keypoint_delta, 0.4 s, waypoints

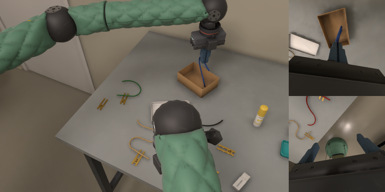R 34 573 259, 0 100 0, 46 0 -89, 110. L 187 616 734, -1 100 2, 98 0 21, 3. Camera 759, -5 74 67, 100 6 0

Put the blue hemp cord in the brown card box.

R500500500 L479564524496500499504500501
